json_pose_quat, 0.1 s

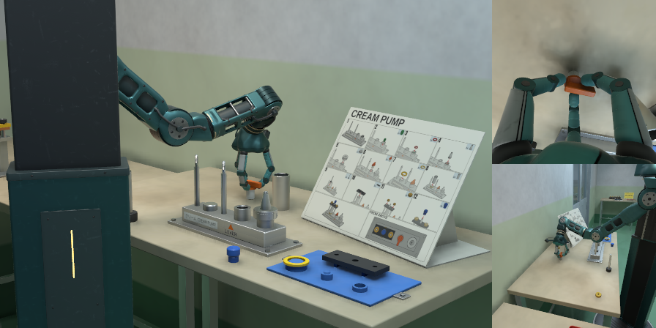R 286 -463 890, 0 0 -100, -93 -36 0, 29, tips 0 -24 150, 19 11 149, -19 11 149. Base. Camera -1693 -35 1397, 96 -20 -22, -21 -98 0
{"arm": {"position": [0.286, -0.463, 0.890], "rotation": [0.001, -0.826, 0.564, 0.000], "gripper": 0.029, "thumb": [0.000, -0.024, 0.150], "index": [0.019, 0.011, 0.149], "middle": [-0.019, 0.011, 0.149]}, "base": [0.000, 0.000, 0.000]}

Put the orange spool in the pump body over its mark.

{"arm": {"position": [0.286, -0.463, 0.888], "gripper": 0.047, "thumb": [0.000, -0.031, 0.153], "index": [0.028, 0.016, 0.152], "middle": [-0.028, 0.016, 0.152]}}
